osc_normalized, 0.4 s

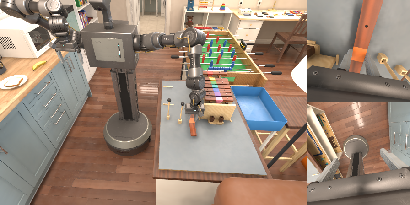R 359 -145 381, 0 0 -100, 0 -100 0, 110. L 440 604 55, 0 0 -100, 5 -100 0, 33. Base. Camera 1196 444 866, -74 -9 -67, -12 99 0

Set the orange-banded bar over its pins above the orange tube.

[0.000, 0.000, 0.000, 0.000, 0.000, 0.000, -1.00, -0.046, 0.012, 0.544, -0.001, -0.005, 0.055, 0.55, 0.000, 0.000, 0.000]
